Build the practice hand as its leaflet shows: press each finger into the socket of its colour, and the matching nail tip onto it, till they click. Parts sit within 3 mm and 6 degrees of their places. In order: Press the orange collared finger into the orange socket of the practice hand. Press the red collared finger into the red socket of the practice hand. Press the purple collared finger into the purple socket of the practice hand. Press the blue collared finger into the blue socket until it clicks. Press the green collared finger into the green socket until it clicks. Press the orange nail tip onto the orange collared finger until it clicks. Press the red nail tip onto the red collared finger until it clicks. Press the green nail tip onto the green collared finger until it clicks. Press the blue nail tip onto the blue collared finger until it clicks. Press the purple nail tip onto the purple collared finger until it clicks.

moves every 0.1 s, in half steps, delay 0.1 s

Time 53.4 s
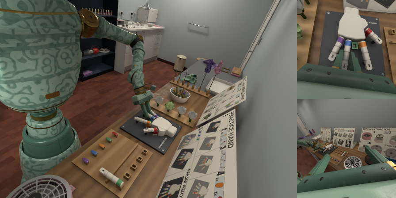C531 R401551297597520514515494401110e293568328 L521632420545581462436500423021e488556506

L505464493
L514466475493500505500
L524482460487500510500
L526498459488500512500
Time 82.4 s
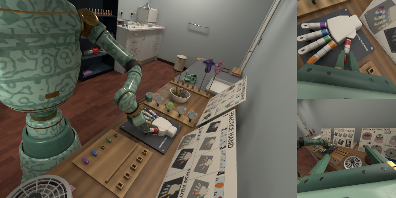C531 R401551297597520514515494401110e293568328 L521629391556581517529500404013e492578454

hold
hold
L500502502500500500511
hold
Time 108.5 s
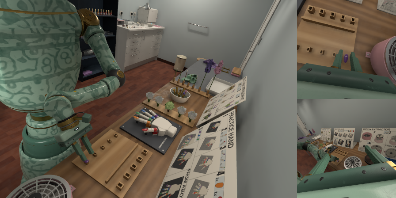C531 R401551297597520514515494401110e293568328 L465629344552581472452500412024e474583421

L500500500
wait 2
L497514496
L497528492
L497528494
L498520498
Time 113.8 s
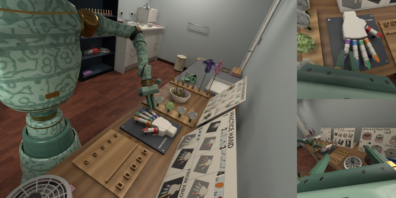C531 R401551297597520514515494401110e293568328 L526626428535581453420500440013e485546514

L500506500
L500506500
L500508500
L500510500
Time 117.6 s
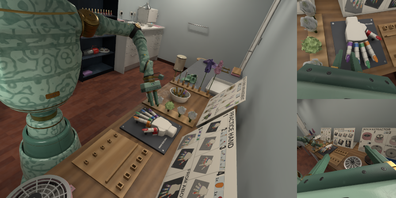C531 R401551297597520514515494401110e293568328 L527615431536581453420500440024e480540519

L444414517
L442418515
L451438512e462478528
L467458507
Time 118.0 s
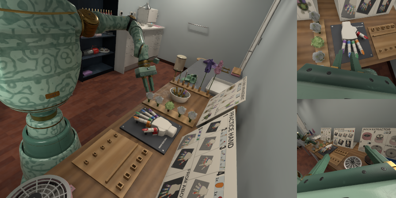C531 R401551297597520514515494401110e293568328 L516599434536581453420501440024e473533525

L485480505
L494494501
hold
hold
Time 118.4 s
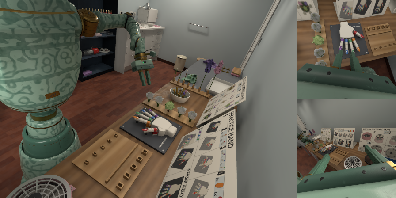C531 R401551297597520514515494401110e293568328 L512593435536581453420500440024e469532528

hold
hold
hold
hold
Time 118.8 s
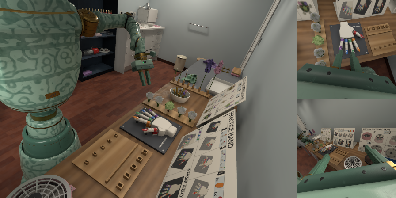C531 R401551297597520514515494401110e293568328 L512593435535581453420500440024e469532528

hold
hold
hold
hold
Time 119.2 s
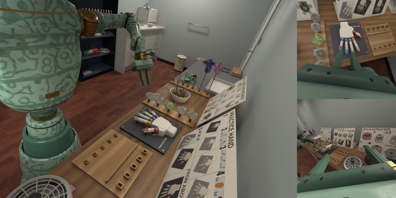C531 R401551297597520514515494401110e293568328 L512593435535581453420500440024e469532528

done
